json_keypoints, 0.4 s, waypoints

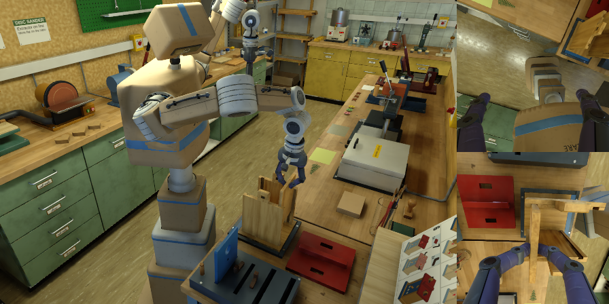R 440 -214 201, 0 9 -100, -92 38 4, 2, tips 0 -9 145, 0 10 146. L 271 129 428, 0 0 -100, 0 -100 0, 126, tips 0 75 146, 0 -74 147. Base. Camera 353 -1064 813, -12 85 -51, 99 14 1
{"right": {"points": [440.6, -225.1, 320.9, 450.7, -218.7, 201.0, 430.0, -210.1, 201.8], "thumb": [0.0, -8.7, 144.6], "index": [0.0, 10.3, 145.7]}, "left": {"points": [271.4, 129.1, 547.6, 271.4, 56.1, 427.5, 271.3, 202.2, 427.6], "thumb": [0.0, 74.6, 146.0], "index": [0.0, -74.0, 146.6]}, "base": [0.0, 0.0, 0.000]}

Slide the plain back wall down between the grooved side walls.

{"right": {"points": [440.3, -225.3, 266.0, 450.0, -218.4, 146.1, 431.5, -210.7, 146.8], "thumb": [0.0, 26.3, 119.6], "index": [0.0, -38.7, 101.7]}, "left": {"points": [272.2, 128.9, 547.1, 272.0, 56.1, 427.0, 272.0, 202.2, 427.3]}, "base": [0.2, 0.1, 0.000]}
